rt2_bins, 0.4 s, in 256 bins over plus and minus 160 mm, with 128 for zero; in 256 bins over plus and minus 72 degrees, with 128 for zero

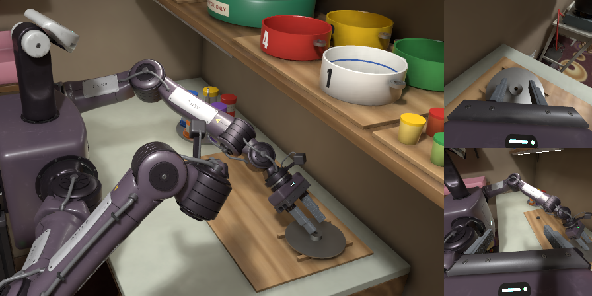R 254 -323 327, 21 91 -36, 98 -22 0, 110. L 620 -298 66, 41 -70 -58, -86 -50 1, 46. Base. Camera -54 -1059 827, 41 77 -50, 90 -44 5

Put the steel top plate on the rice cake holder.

0 128 128 128 128 128 128 0 128 125 124 128 128 127 149 128 128 128
